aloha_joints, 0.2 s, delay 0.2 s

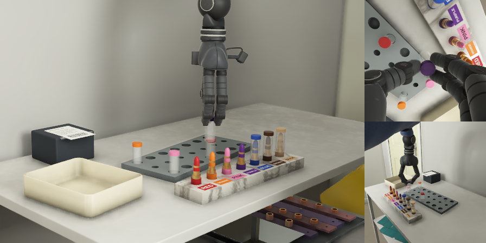R joints 118 21 -115 110 -64 22 51, 691 1 144, -4 7 -100, -61 79 8, 13, tips 0 -18 176, 15 17 177, -15 18 177. Torso joints 570. Camera 68 1276 472, 47 -85 -24, -87 -49 2
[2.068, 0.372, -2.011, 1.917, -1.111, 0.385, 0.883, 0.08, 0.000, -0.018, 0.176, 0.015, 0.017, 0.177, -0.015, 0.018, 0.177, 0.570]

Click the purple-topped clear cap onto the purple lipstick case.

[2.089, 0.415, -1.953, 2.084, -1.117, 0.377, 1.048, 0.00, 0.000, -0.006, 0.171, 0.015, 0.006, 0.173, -0.015, 0.008, 0.173, 0.571]
